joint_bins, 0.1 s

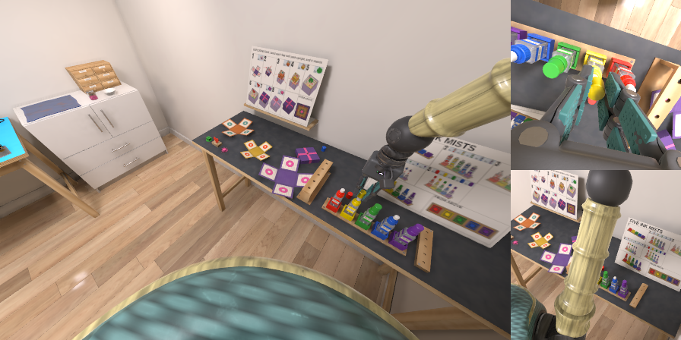R joints 160 14 1 132 -27 -30 46, 537 -269 158, 1 1 -100, 45 89 1, 18. Torso joints 595. Camera 128 16 623, 67 14 -73, 21 -98 0

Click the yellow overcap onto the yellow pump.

128 128 128 128 128 128 128 0 128
